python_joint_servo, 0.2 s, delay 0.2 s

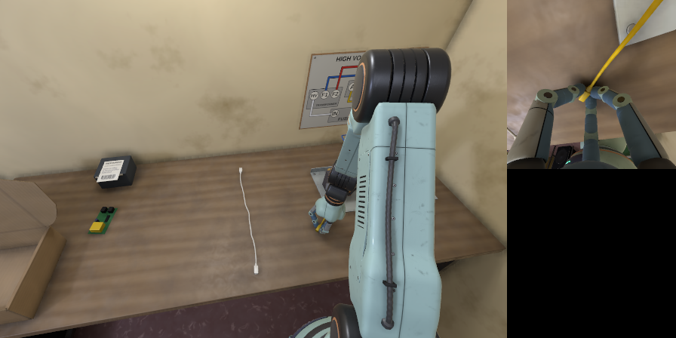R joints 44 37 121 20 22 99, 268 -273 16, -2 8 -100, -95 -30 0, 5, tips 0 -19 147, 5 3 147, -6 2 148. Torso joints 289. Base. Head -33 45. Camera 39 165 742, 59 -39 -71, -55 -83 0
arm.servo_j([0.773, 0.651, 2.111, 0.349, 0.383, 1.736])
arm.gripper.move(0.005)
arm.move_thumb(0.000, -0.019, 0.147)
arm.move_index(0.005, 0.003, 0.147)
arm.move_middle(-0.006, 0.002, 0.148)
torso.move(0.289)
base.move(0.000, 0.000, 0.000)
head.move(-0.584, 0.789)

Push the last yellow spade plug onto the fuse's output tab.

arm.servo_j([0.778, 0.587, 2.125, 0.312, 0.433, 1.771])
arm.gripper.move(0.055)
arm.move_thumb(0.000, 0.018, 0.118)
arm.move_index(-0.038, -0.022, 0.092)
arm.move_middle(0.039, -0.022, 0.091)
head.move(-0.582, 0.789)
